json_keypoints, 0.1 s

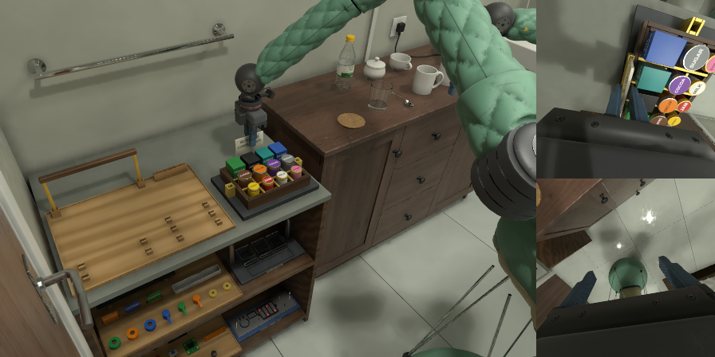R 632 -116 1018, 0 0 -100, 0 -100 0, 110. L 735 541 856, -1 0 -100, -95 -31 1, 14. Base. Camera -303 789 1609, 73 -22 -65, -26 -96 3
{"right": {"points": [631.8, -116.1, 1137.6, 631.6, -50.9, 1017.7, 631.5, -180.9, 1017.5]}, "left": {"points": [736.4, 540.3, 976.4, 718.7, 535.4, 856.6, 751.2, 545.9, 856.3]}, "base": [0.0, 0.0, 0.000]}

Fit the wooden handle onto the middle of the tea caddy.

{"right": {"points": [631.8, -116.2, 1137.5, 631.7, -50.9, 1017.7, 631.6, -180.9, 1017.4]}, "left": {"points": [735.6, 540.4, 979.5, 718.1, 535.4, 859.6, 750.7, 545.9, 859.3]}}
